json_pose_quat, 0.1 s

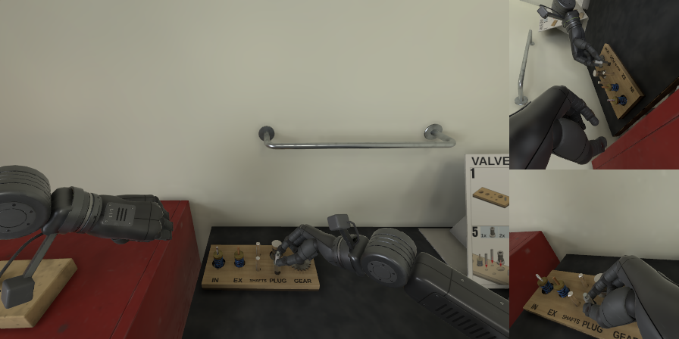R 533 20 74, -14 76 -64, 98 18 -1, 0, tips 15 36 125, 16 56 125, 7 45 63, -10 43 56, -22 42 51. L 470 263 167, 56 12 -82, -21 98 0, 9, tips 15 -30 124, 15 -64 126, 7 -44 74, -10 -40 66, -21 -39 60. Base. Head 9 20. Camera 165 15 501, 87 14 -48, 15 -99 -2
{"right": {"position": [0.533, 0.020, 0.074], "rotation": [0.329, -0.582, -0.692, -0.272], "gripper": 0.000, "thumb": [0.015, 0.036, 0.125], "index": [0.016, 0.056, 0.125], "middle": [0.007, 0.045, 0.063], "ring": [-0.010, 0.043, 0.056], "little": [-0.022, 0.042, 0.051]}, "left": {"position": [0.470, 0.263, 0.167], "rotation": [0.299, -0.099, 0.949, 0.032], "gripper": 0.009, "thumb": [0.015, -0.030, 0.124], "index": [0.015, -0.064, 0.126], "middle": [0.007, -0.044, 0.074], "ring": [-0.010, -0.040, 0.066], "little": [-0.021, -0.039, 0.060]}, "base": [0.000, 0.000, 0.000], "head": [0.148, 0.351]}

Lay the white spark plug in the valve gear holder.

{"right": {"position": [0.534, 0.020, 0.071], "thumb": [0.017, 0.048, 0.121], "index": [0.018, 0.044, 0.121], "ring": [-0.011, 0.043, 0.056]}, "left": {"index": [0.015, -0.065, 0.125], "middle": [0.007, -0.043, 0.074]}}
